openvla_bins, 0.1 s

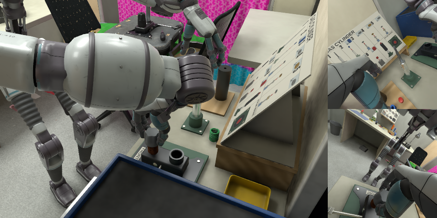R -32 75 745, 3 77 64, -76 -40 52, 36, tips 21 30 153, 31 87 154, 6 85 154. L 124 -185 927, 1 78 62, -74 -41 53, 119, tips 21 13 152, 30 -130 154, 6 -130 154. Base. Camera 637, -1 -78 -62

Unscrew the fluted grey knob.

128 128 128 127 96 102 45 128 128 128 128 128 128 128 128 128 128 128 128 128 128 128 255 128 128 128 128 128 128 128 128 128 128 128 128
